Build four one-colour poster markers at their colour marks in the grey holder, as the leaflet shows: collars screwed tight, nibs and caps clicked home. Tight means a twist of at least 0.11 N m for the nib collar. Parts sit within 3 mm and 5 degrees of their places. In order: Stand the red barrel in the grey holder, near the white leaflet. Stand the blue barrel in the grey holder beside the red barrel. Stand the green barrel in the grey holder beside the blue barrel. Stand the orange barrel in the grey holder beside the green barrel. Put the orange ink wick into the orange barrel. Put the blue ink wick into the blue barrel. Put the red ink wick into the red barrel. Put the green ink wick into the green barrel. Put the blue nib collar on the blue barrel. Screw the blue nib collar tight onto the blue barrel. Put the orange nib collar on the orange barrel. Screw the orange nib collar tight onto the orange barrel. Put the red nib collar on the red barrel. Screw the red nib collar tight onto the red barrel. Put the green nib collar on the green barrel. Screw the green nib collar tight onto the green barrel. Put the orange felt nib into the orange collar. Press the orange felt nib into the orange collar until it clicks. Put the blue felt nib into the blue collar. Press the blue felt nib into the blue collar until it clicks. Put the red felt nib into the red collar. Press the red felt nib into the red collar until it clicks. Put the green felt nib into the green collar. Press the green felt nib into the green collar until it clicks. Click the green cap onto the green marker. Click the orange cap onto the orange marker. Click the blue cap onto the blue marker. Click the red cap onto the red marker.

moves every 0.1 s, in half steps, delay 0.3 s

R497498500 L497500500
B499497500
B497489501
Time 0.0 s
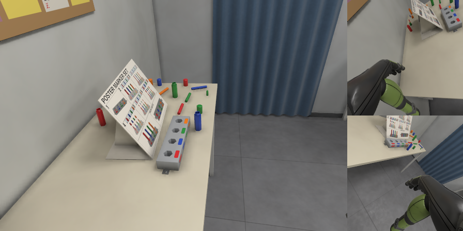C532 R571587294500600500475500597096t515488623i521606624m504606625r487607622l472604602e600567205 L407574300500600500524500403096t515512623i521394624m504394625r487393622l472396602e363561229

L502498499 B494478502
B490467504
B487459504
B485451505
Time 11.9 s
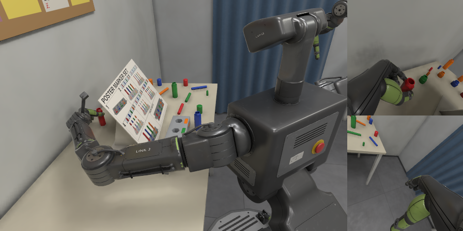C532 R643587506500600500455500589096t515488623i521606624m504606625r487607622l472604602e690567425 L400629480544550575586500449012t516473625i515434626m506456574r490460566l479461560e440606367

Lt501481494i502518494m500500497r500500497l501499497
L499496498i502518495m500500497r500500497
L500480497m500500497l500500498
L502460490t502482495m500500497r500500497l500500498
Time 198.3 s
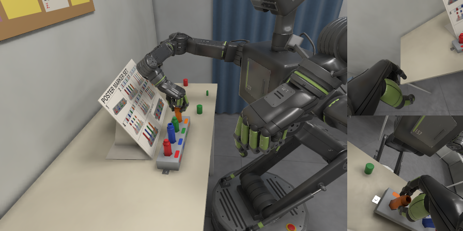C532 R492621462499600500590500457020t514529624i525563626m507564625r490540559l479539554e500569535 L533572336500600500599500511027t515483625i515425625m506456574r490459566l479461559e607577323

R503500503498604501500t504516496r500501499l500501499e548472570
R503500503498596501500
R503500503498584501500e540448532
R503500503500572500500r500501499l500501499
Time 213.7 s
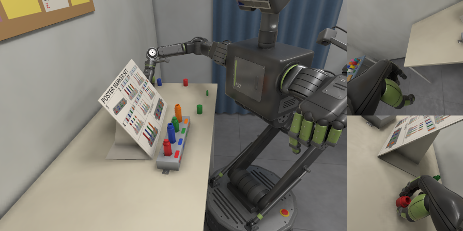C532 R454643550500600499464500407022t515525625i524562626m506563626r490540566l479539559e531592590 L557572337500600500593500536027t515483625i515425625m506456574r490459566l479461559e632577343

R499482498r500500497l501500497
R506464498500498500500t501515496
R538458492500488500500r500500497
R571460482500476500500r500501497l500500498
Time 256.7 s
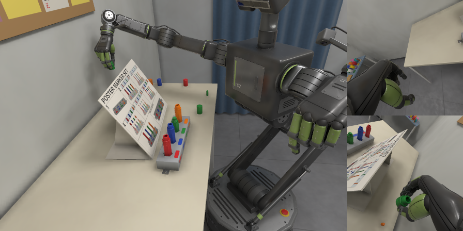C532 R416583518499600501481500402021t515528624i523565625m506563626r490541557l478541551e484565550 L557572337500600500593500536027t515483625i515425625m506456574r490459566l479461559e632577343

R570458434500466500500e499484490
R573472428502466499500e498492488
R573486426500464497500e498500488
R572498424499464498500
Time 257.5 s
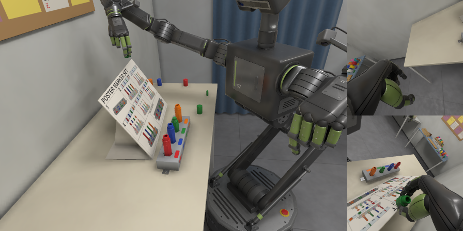C532 R446565487498600501537501407020t515528624i524564625m506563625r490543556l478542551e482559542 L557572336500600500593500536027t515483625i515425625m506456574r490459566l479461559e632577343

R566546432499464498500e487518475
R564554433499464498500e487518472
R561560439499466498500e486524467
R558566444499466498500e486530465
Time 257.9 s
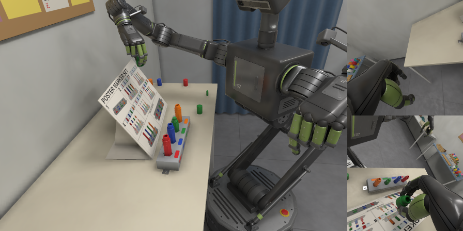C532 R459570472498600500557501418020t515528624i524564625m506563625r490543556l478542551e479562538 L557572336500600500593500536027t515483625i515425625m506456574r490459566l479461559e632577343

R557572447499464498500e486534462
R554576452499466498500e487536459
R548580457499466498500e489538462
R545582463499466498500e491540458
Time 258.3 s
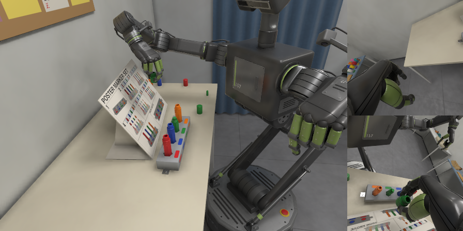C532 R473584457499600500577501436020t515528624i524564625m506563625r490543556l478542551e476567531 L557572336500600500593500536027t515483625i515425625m506456574r490459566l479461559e632577343

R539578472499468498500e494538468
R533570480499474498500
R518540490499486498500
hold
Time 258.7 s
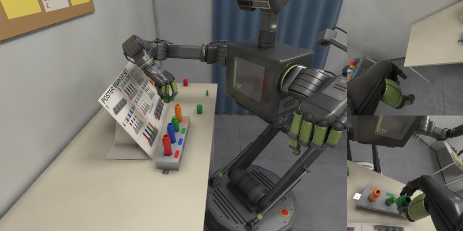C532 R484601447499600500591500458020t515528624i524564625m506563625r490543556l478542551e474575522 L557572336500600500593500536027t515483625i515425625m506456574r490459566l479461559e632577343

R501498502498500501500
hold
R500500503
R500508503
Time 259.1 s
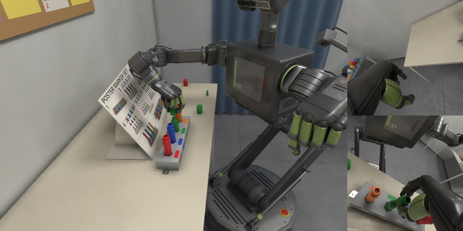C532 R488611443501600500595499470020t515528624i524564625m506563625r490543556l478542551e473580518 L557572336500600500593500536027t515483625i515425625m506456574r490459566l479461559e632577343

R503518503
R503520503501500502500
R503516503
R501514502
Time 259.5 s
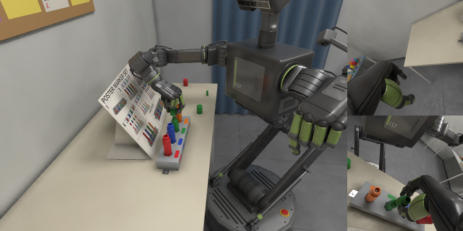C532 R488612443500600499595500470020t515528624i524564625m506563625r490543556l478542551e473581518 L557572336500600500593500536027t515483625i515425625m506456574r490459566l479461559e632577343

R500514503
R500516503
R500516503
hold
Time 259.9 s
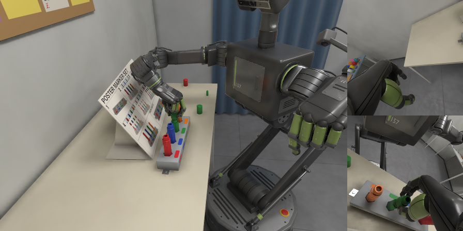C532 R488616443499600500595501470020t515528624i524564625m506563625r490543556l478542551e473583518 L557572336500600500593500536027t515483625i515425625m506456574r490459566l479461559e632577343

R501502502
hold
R500500503
R500500503500504500500
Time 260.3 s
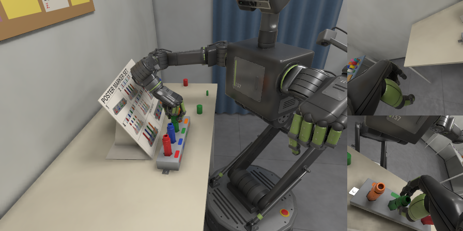C532 R488620444499600500595501470020t515528624i524564625m506563625r490543556l478542551e473585519 L557572336500600500593500536027t515483625i515425625m506456574r490459566l479461559e632577343

R498500501499522498500
R498498501499544498500e503496544
R498500504499570498500
R500500503500590500500
R500500503500600500500e516478575
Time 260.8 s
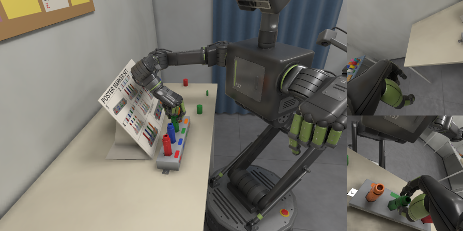C532 R488620443500600500593500464020t515528624i524564625m506563625r490543556l478542551e473585521 L557572336500600501593500536027t515483625i515425625m506456574r490459566l479461559e632577343

R500500503498600501500
R501500502497594500500
R501500502499588498500
R501500502499586498500
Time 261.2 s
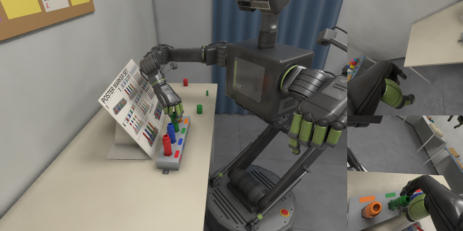C532 R488620444500600501546501411020t515528624i524564625m506563625r490543556l478542551e477580539 L557572337500600500593500536027t515483625i515425625m506456574r490459566l479461559e632577343

R501500502500586500500
R501500502500586500500
R501500502500590500500
R501500502500596500500
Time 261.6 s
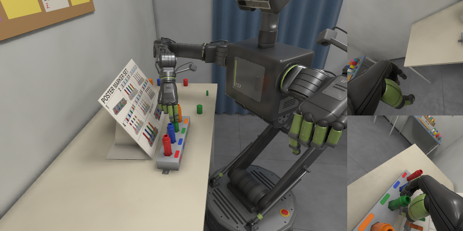C532 R488620444500600500489500401020t514528624i524564625m506563625r490543556l478542551e478577542 L557572336500600500593500536027t515483625i515425625m506456574r490459566l479461559e632577343

R501500502502600499500
R501500502502600499500
R501500502502602499500t502516496e504450387
R501500502503600500500e522410395
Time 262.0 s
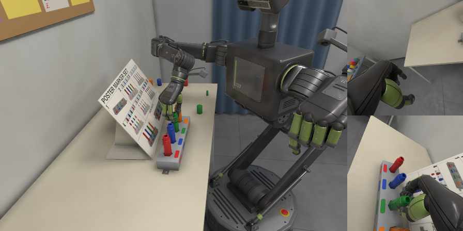C532 R489620444500600500429500430020t514528624i524564625m506563625r490543556l478542551e476573532 L557572336500600500593500536027t515483625i515425625m506456574r490459566l479461559e632577343

R501500502503602500500e540392401
R501500502503602500500e552396410
R501500502502604499500e553420420
R501500502502598499500e546448433
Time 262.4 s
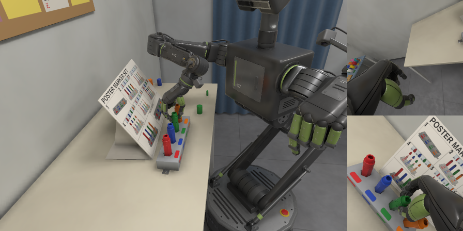C532 R489620444501600500400501498021t514528624i524564625m506563625r490543556l478542551e476561510 L557572336500600500593500536027t515483625i515425625m506456574r490459566l479461559e632577343

R501498502502578499500e531474453
R501498502500556497500t502511498i499495499m500493498e521486469
Rt500503499i500499499m500498499
R501500502500504500500t500499500i500501500m500501500
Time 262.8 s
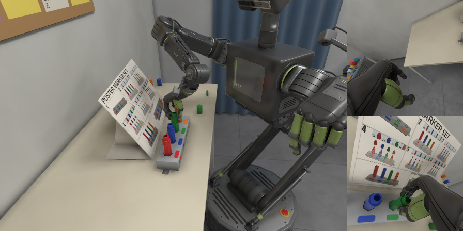C532 R489619444500600499426501567020t514528624i524564625m506563625r490543556l478542551e486544493 L557572336500600500593500536027t515483625i515425625m506456574r490459566l479461559e632577343

Rt500497500i500503500m500503500
R501500502500494500500t500495500i500505500m500506500
R500500500500476500500i500506500m500506500r500499502l500500503
R500498500500452500500t500498500i500504500r500498506l500499504
